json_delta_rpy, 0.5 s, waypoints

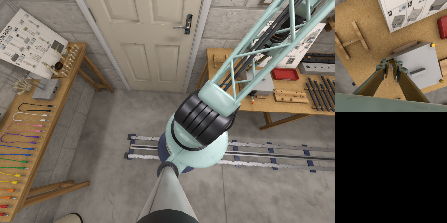R 37 -688 919, 0 1 -100, -98 -19 0, 12. Base. Head -45 69. Camera 20 170 1627, 26 -26 -93, -71 -71 0

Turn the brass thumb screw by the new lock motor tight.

{"arm": {"position": {"x": 0.1, "y": 0.2, "z": 0.0}, "rotation": {"roll": -0.2, "pitch": -0.1, "yaw": 0.1}, "grip": 0.15}}
